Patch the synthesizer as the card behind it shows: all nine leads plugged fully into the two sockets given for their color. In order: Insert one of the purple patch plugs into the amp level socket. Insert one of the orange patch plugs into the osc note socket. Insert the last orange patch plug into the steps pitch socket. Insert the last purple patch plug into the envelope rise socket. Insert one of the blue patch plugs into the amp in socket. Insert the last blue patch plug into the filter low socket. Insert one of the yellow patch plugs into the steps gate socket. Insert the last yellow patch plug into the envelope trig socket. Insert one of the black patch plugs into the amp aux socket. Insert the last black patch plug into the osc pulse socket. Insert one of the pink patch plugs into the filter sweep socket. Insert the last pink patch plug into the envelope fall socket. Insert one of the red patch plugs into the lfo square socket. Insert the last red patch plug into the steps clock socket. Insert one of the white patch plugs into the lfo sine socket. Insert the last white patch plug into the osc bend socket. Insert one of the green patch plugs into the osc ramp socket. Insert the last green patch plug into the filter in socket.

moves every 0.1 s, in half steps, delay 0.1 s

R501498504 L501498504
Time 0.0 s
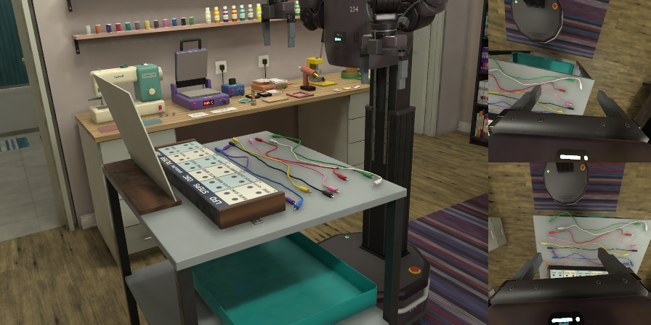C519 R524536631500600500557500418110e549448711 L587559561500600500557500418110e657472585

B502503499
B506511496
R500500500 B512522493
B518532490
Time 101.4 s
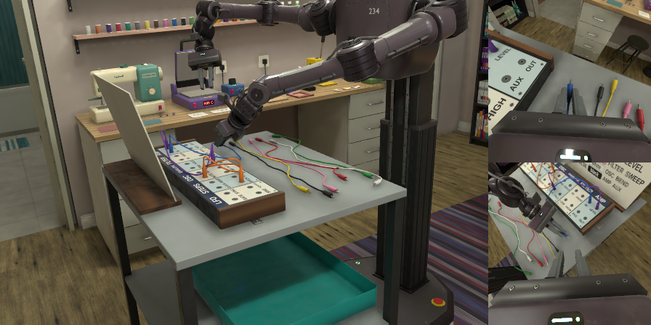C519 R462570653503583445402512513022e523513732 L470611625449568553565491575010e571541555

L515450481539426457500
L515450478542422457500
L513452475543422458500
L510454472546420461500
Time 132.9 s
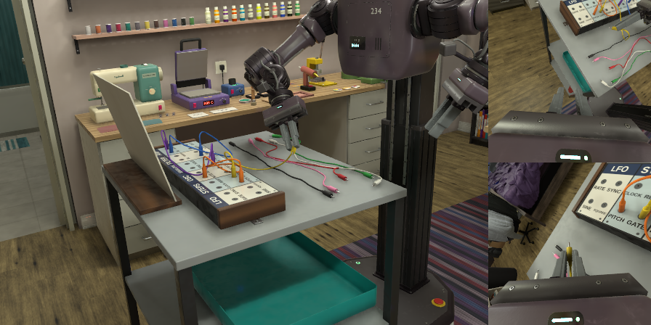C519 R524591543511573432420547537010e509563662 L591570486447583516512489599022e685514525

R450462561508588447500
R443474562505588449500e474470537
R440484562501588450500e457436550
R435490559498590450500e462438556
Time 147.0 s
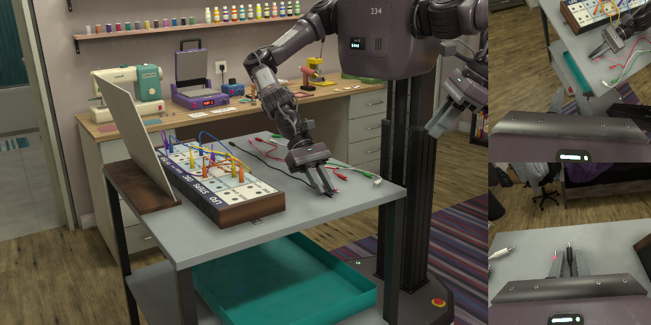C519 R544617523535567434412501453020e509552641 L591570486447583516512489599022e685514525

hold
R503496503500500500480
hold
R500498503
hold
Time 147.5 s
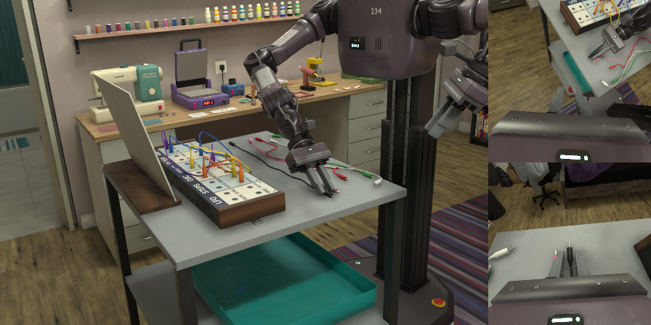C519 R544617523535567434412501453020e509552641 L591570486447583516512489599022e685514525

hold
hold
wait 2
R500490506
R497478511500502500500
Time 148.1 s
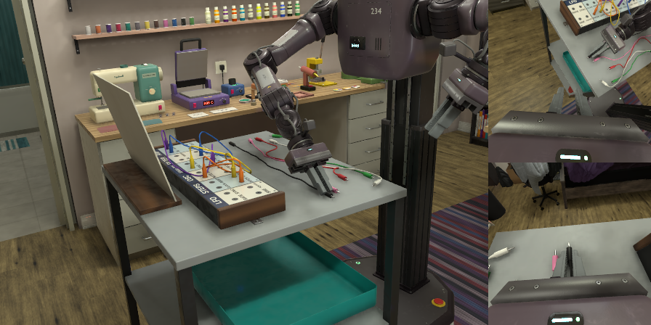C519 R544617523535567435412501453010e509552642 L591570486447583516512489599022e685514525

R489456521505510493500
R484434533513524485500
R477420546522546474500
R469414555529566463500
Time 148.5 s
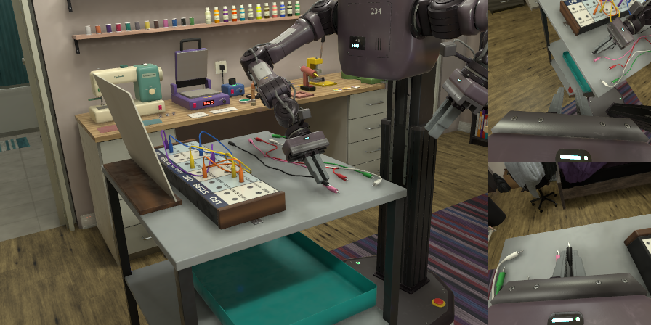C519 R541606528532569435406511466010e504549649 L591570486447583516512489599022e685514525

R460418563532580455500
R451426571531588450500
R444440578526592452500
R439454582522594453500
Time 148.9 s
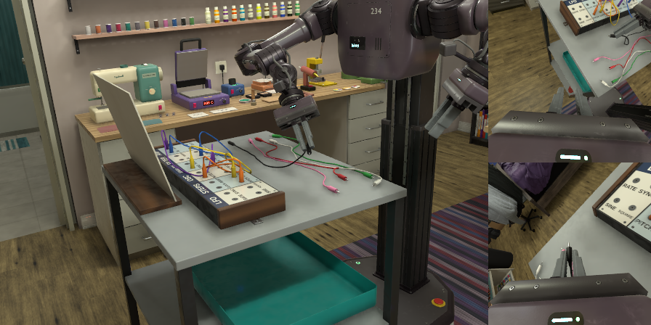C519 R533591540518575436411540522010e501548657 L591570486447583516512489599022e685514525

R436468588516594453500
R432482592514596453500
R429490592508598455500e490478563
R429496589503598456500e488462567
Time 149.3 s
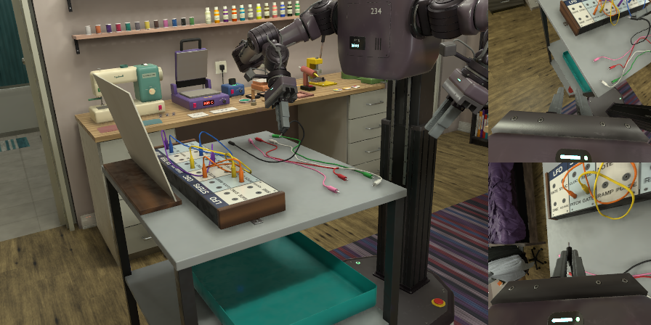C519 R518583558500580440467557575010e499547669 L591570486447583516512489599022e685514525

R429496589499598457500e491460573
R431498590493600460500e501472569
R429498592488600463500e511484568
R429496589483600464500e512480567
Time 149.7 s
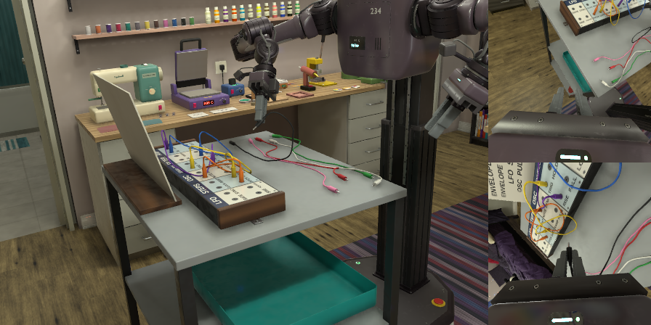C519 R502582578482582446545556570010e498539686 L591570486447583516512489599022e685514525

R429496589480598467500e514468566
R428496587476598468500e518472565
R422498584470598470500e523480561
R417498575466598474500
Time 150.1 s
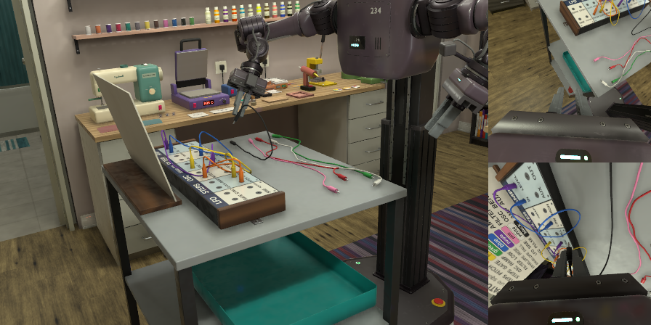C519 R486581597465581454590543507010e501534702 L591570486447583516512489599022e685514525

R407496558463596477500
R398498536460592480500
R398510509461580484500
R407524487466566490500
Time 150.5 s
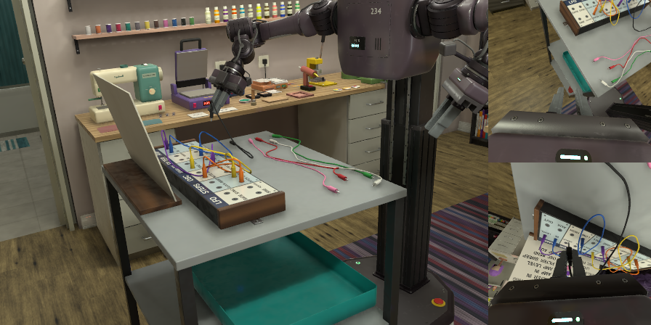C519 R466581609449578463574518435010e505532709 L591570486447583516512489599022e685515525

R434548484479542495500
R464566490487520498500
R487562498494508500500
R501548501
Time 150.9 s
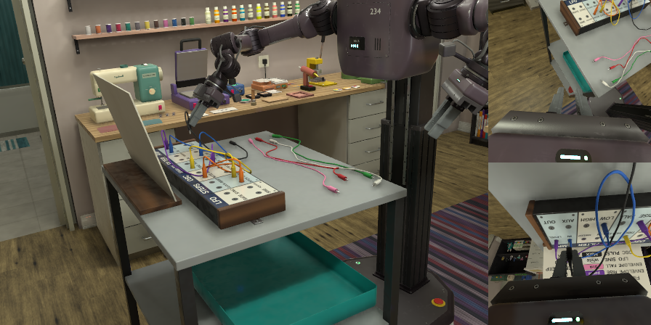C519 R449593606441575469546500411010e504539704 L591571485447583516512489599022e685515525

R504530502
R503516500
hold
hold
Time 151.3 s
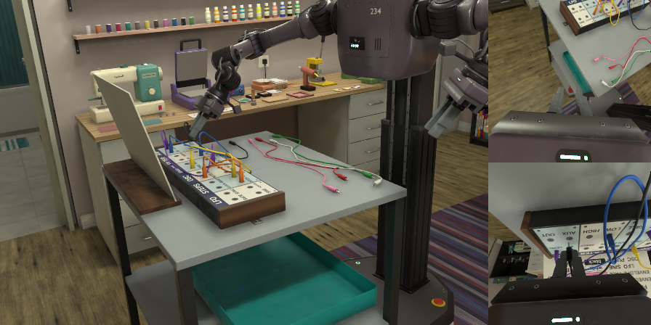C519 R450599606441575469546500411010e504541704 L591570486447583516512489599022e685515525

hold
hold
hold
hold
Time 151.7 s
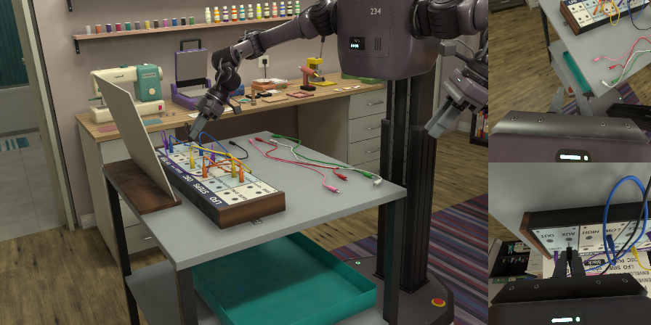C519 R450599606441575469547500412010e504541704 L591570486447583516512489599022e685515525

R500504500
R500508500499500501500
R501512501
R503512503
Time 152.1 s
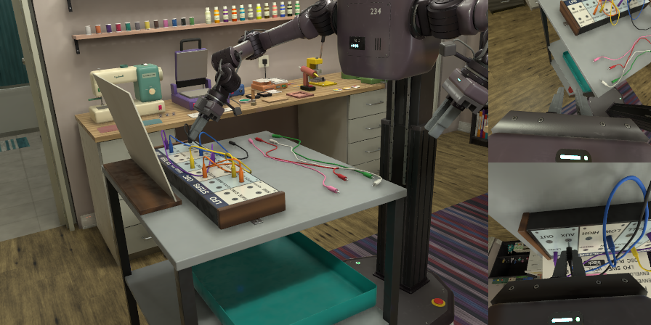C519 R450600606441575469547500412010e504541704 L591570486447583516512489599022e685515525

R503512503
R503514503
R504518504
R504524504
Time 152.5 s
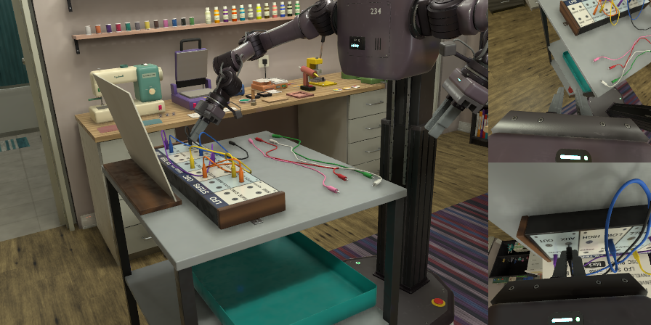C519 R450602606440574469546500411010e505542704 L591570486447583516512489599022e685515525

R504528504
R505530506
R505536506
R505542506
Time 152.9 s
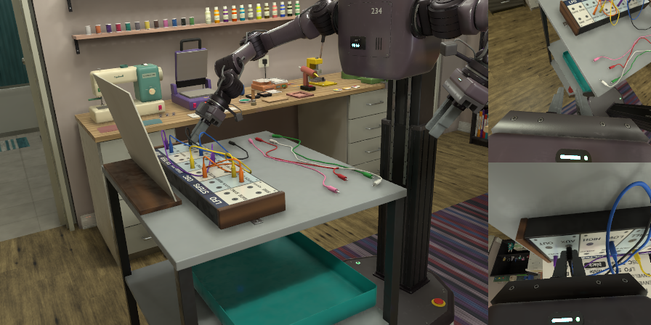C519 R450603606438572468546500411010e505542705 L592570486447583516512489599022e684515525

R505546506
R508552506
R508558506
R508564506
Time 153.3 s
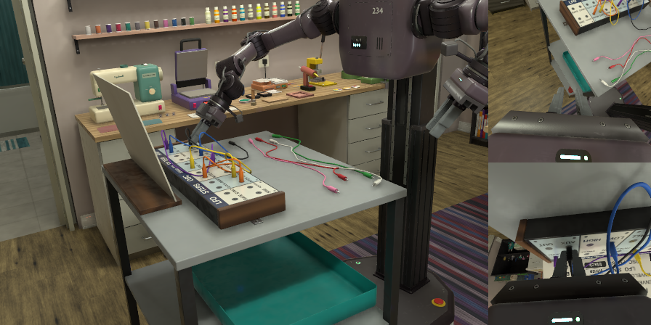C519 R450604606438571468546500411010e506543705 L592570486446583516512489599022e684515524

hold
hold
R510550508
R508542506
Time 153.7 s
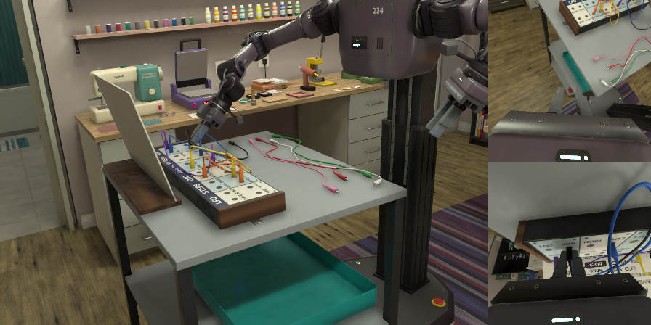C519 R450604606436570467545499411010e506543705 L592570486446583516512489599022e684515524

R507532505508496488500
R507524505
R507514505
R507506505
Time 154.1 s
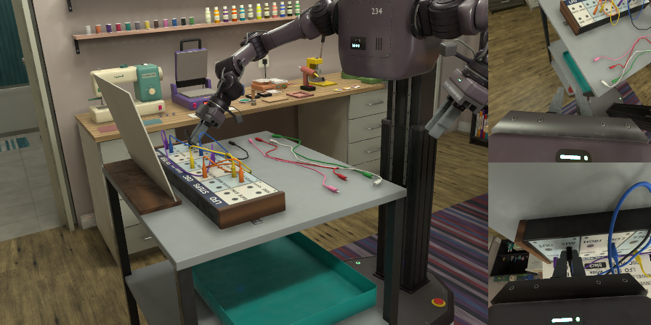C519 R450604606439572468546499411010e506543705 L591570486447583516512489599022e684515524

R507504505
hold
hold
hold
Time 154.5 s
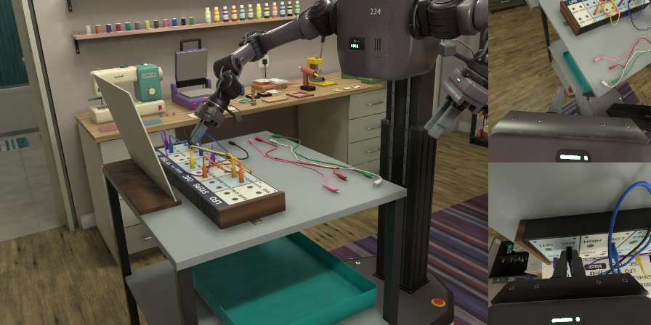C519 R449604606440573468547499412010e505543705 L591570486447583516512489599022e685515525

R503498503500500500500
hold
hold
hold
R501498501500500500500
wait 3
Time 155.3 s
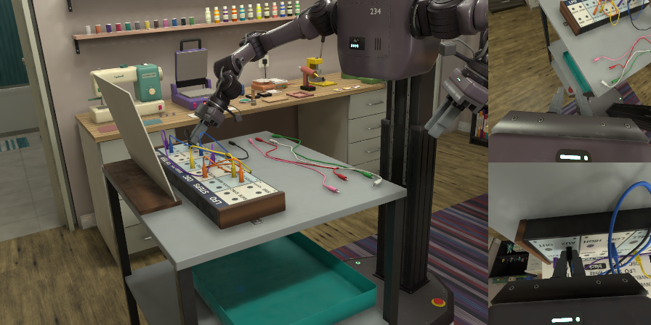C519 R449604606440573468547500412010e506543705 L591570486447583516512489599022e685515525

R501498504500500500512 L500500503500500500497
hold
hold
hold
R501500501
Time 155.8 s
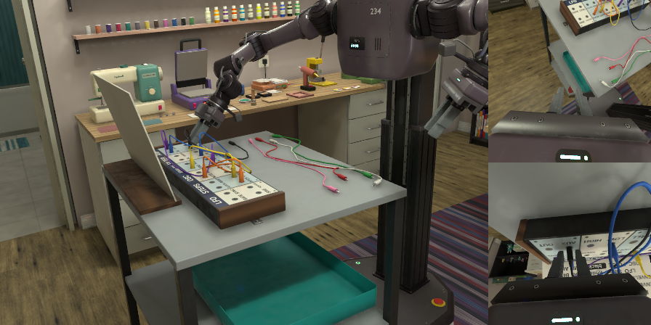C519 R450604606440573468547500412022e506543705 L591570486447583516512489599021e685515525

hold
hold
R503500503 L497498508500502500500
R508500506503500497500 L491500519500504500500
R514494509 L472506544499508501500
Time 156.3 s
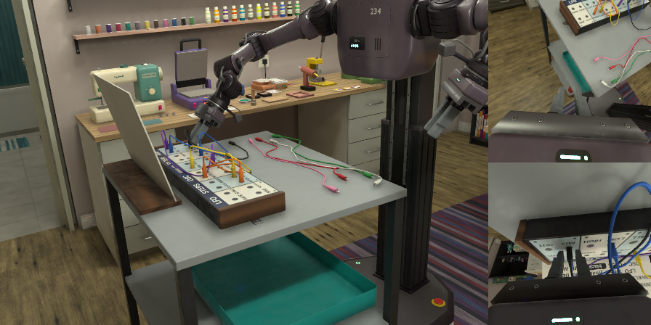C519 R450604606440573468547500412022e506543705 L591570486447583516512489599019e684515525

R517482509 L451510571500514503500
R519476512 L435514595501518501500
R521472514 L421518612501522501500
R523470514 L414520622501522504500
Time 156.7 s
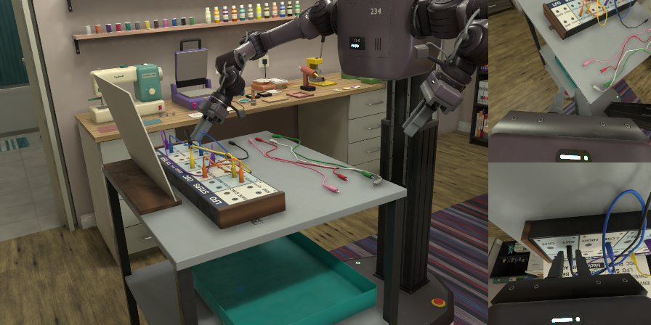C519 R453601608441574469547500412022e506542706 L581573500448583522522489597019e682516523

R525468515 L414518622500522506500
R526468514504492502500 L415518623501522504500
R525468515511480503500 L415518623503522506500
R525468515522462507500 L414520622501522507500e401544468
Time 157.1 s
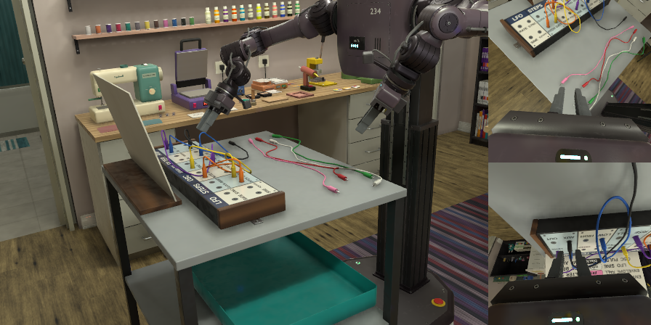C519 R458595611441574469549502413022e506538709 L561577527450581531539489591019e670523516

R525468515536440513500 L414520622501522507500e391542475
R523470517543424518500 L414518622501522507500
R523470519546418521500 L415520623501522507500
R522470524544414522500 L415520623501522507500
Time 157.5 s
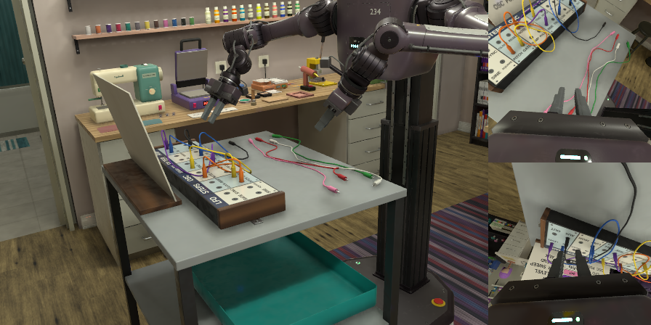C519 R464588614448578464579526444022e508532714 L541582554453578540555490583019e647533510

R519470526541412525500 L415518621502522509500
R517470528538410527500 L415518621502522509500
R514474530536408527500 L416520622502520509500
R510476532534408529500 L415520621504520510500
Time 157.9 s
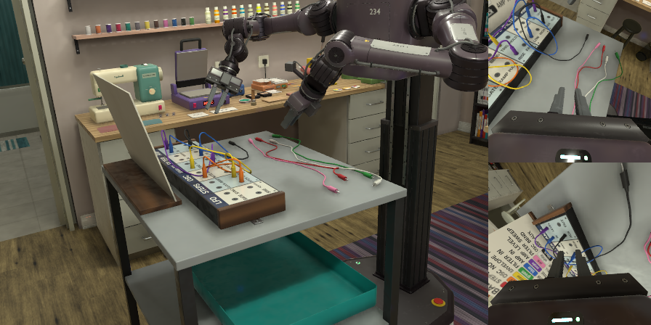C519 R467581619460581458585550515022e512525721 L521587581456575549569492572019e618542515

R507476534530408530500 L414520619504520510500
R505478536527406532500 L415524618504520510500
R501482537522406534500 L421530615504520510500
R500484538521406535500 L430540604504518510500
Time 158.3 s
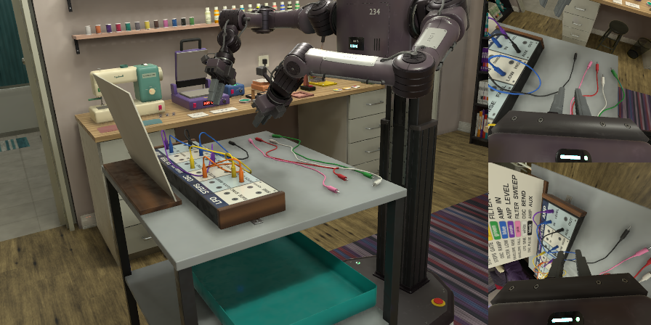C519 R468577627473584453539554574022e518519728 L502592608460571558580496560019e593546529

R497486538517408536500 L441550586504514510500
R495488537512406537500 L456552564502510509500
R495488537511406539500 L471548545
R494490538508406539500 L485536525500502503500
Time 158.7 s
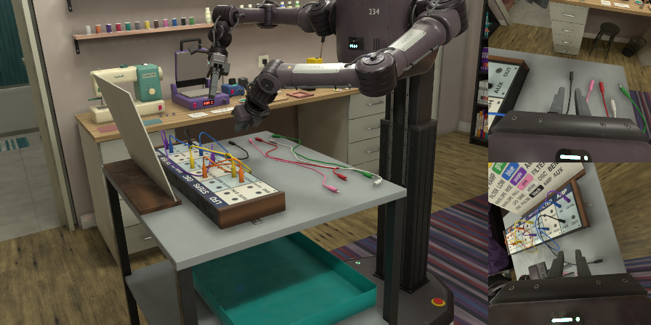C519 R467574637487584448457542580022e523515732 L487604630463568564587500550019e577549550

R492490539504408540500 L494522511
R493490536501416537500 L499510501
R493492536500426533500
R493492534499446525500
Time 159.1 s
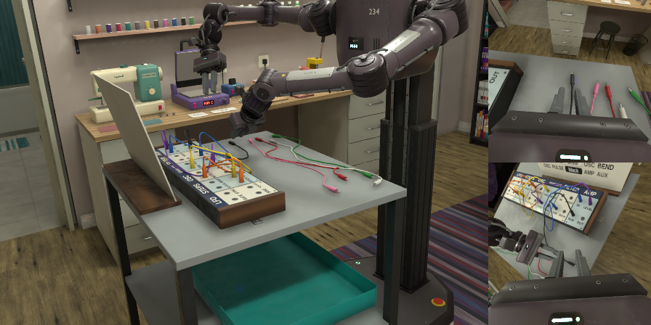C519 R465572644497584445411523540022e523514732 L485608633463567564587500549019e576550552

R496492531498468515500
R497494527500484506500
R498494521
R501496513
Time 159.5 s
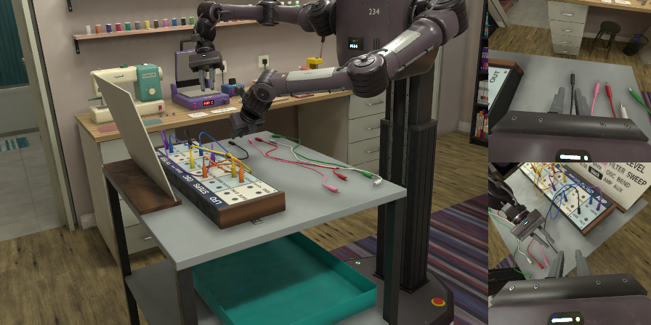C519 R462571651503583444401512513022e524514732 L485608633463567564587501550019e576550552

R501498507
hold
hold
hold
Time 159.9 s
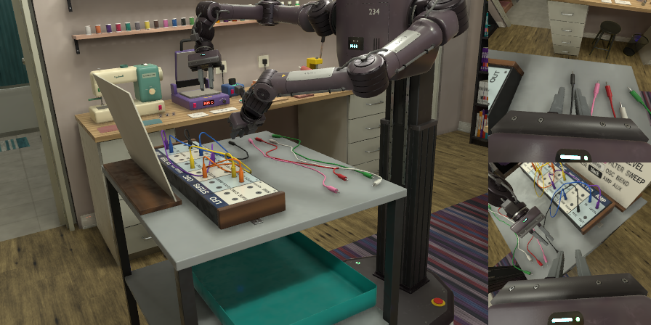C519 R462570653503583444402512512022e524513732 L485608632463567564587501550019e576550552

hold
hold
R507498496 L506498497
L507498496
R506496497500500503500
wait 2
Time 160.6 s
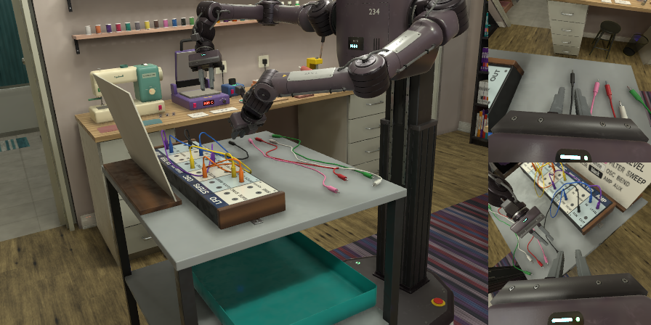C519 R462570653503583444401511512022e524513733 L485608632463567564587501550019e577550552

L498502513
R503500500 L493506525500498500500
L490514539500496500500
L487522545501494501500
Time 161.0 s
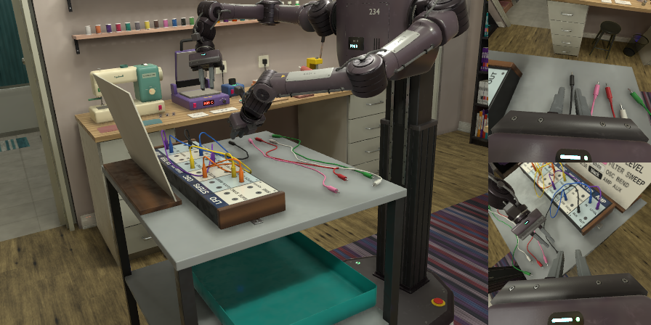C519 R462570653502583444401511512022e524513733 L484609635463567564587500550019e576550554

L488528541501494501500
L492532529500494500500
L495522515
L500512506500498500500
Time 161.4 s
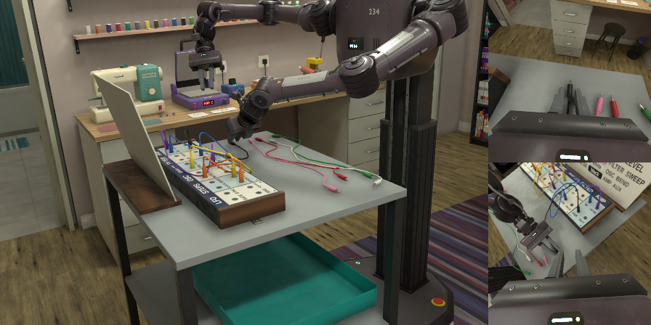C519 R462570653502583444401511512022e524513733 L481616644460567562584500554019e573553564

L501504501
hold
L504498499
R504498502
L504498499500500500481
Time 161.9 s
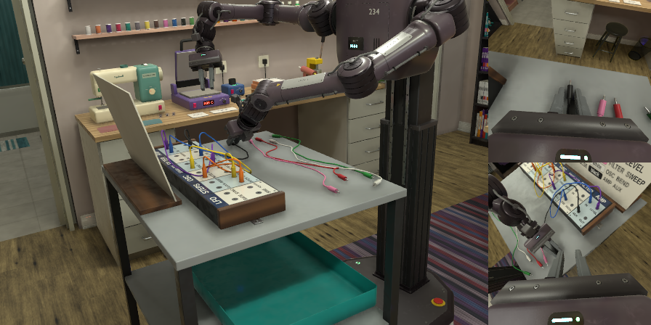C519 R462570653502583444401511512022e524513733 L480617644460567562584500554019e573553565

hold
hold
hold
hold
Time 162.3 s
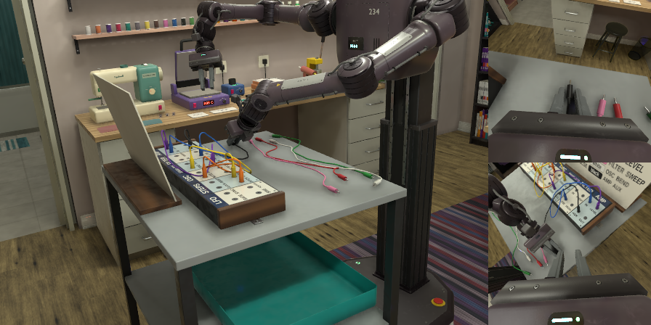C519 R462570653502583444401511512022e524513733 L480617644460567562584500554014e573553565

hold
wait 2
L506492497
L507484493500498500500
L509468486502492496500
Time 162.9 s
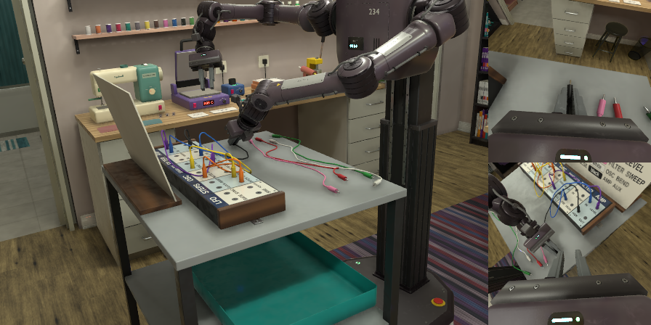C519 R462570653502583444401511512022e524513733 L481617644460567562584500554010e573553565

L515452481506484489500
L520440474510466475500
L521434467515446462500
L520434460522430456500
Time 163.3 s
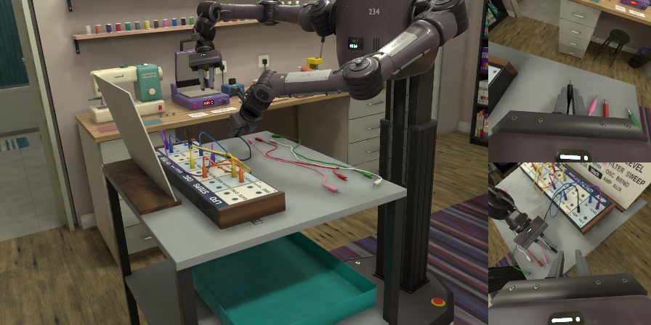C519 R462570653502583444401511512022e524513733 L483608640457569559574489566010e576553558

L519436456525422453500
L519440450528416453500e511518501
L520448444528414456500e511520506
Re490514495 L517456439530412462500
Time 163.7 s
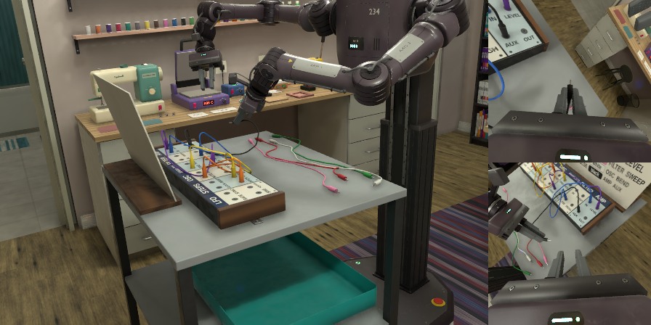C519 R462570653502583444401511512022e524513733 L487593630452575546518457589010e580556554

L516460434531412466500
L516468429533410468500
L516476426534410472500
L512484424535408476500e503488476
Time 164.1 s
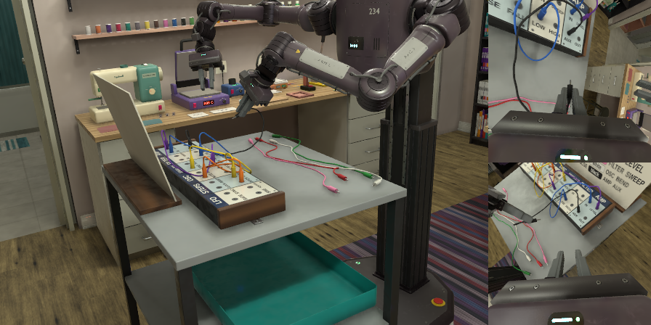C519 R462570653502583444401511512022e524514733 L490584613446580528443441557010e583561554

L511490423536408480500e500458446
L509492421538408485500e503444435
L508494423539408489500e506440441
L507496421540406493500e507436445
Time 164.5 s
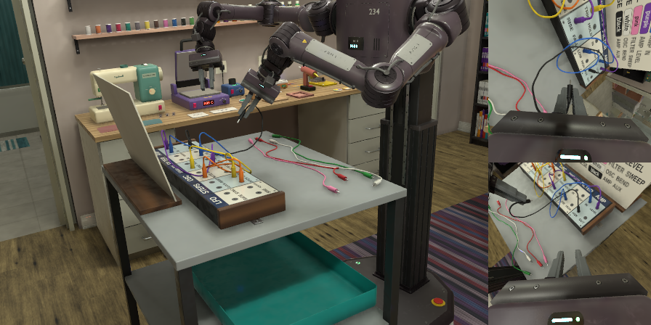C519 R462570653502583444401511512022e524514733 L492582598443581513418443498010e584554544

L502496422540406499500e505432452
L495494420541406503500e504446466
L488494422541408506500e502466482
L479496427541410512500e497484497
